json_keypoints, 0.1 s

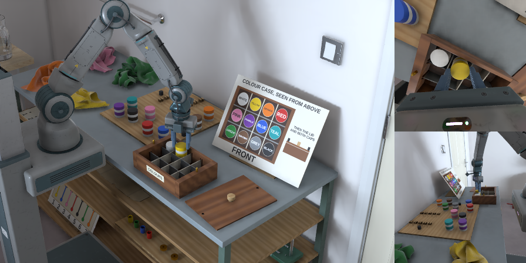R 422 -255 871, 0 0 -100, 55 -84 -1, 43. Base. Camera -776 -1735 2108, 56 64 -53, 76 -65 0
{"arm": {"points": [422.4, -255.3, 991.4, 404.7, -228.5, 871.6, 439.2, -281.1, 871.2]}, "base": [0.0, 0.0, 0.000]}

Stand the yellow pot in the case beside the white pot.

{"arm": {"points": [421.8, -254.9, 974.9, 405.8, -230.6, 855.0, 437.1, -278.2, 854.8]}}
